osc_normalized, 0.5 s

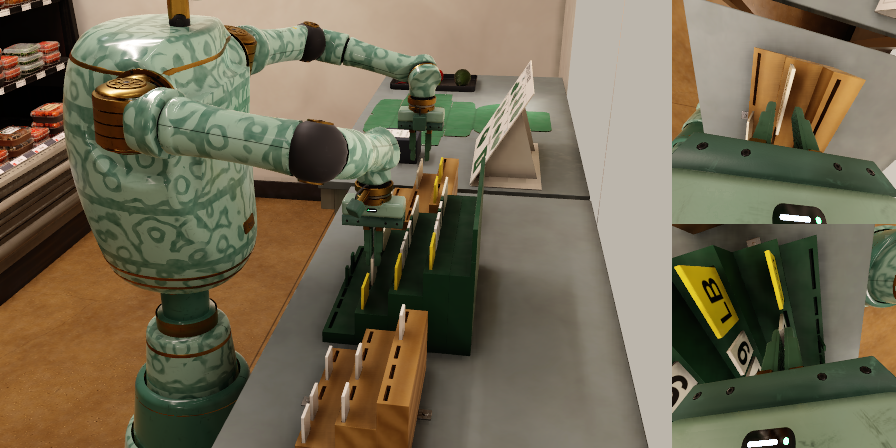R 394 -18 125, 0 0 -100, -100 0 0, 4. L 417 572 136, 0 0 -100, 100 0 0, 24. Base. Camera 610 -1361 778, -19 90 -39, 98 20 -1

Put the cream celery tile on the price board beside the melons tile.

[-0.023, 0.001, -0.013, 0.000, 0.000, 0.000, 1.00, 0.001, -0.005, -0.048, 0.000, 0.000, 0.000, 0.57, 0.000, 0.000, 0.000]
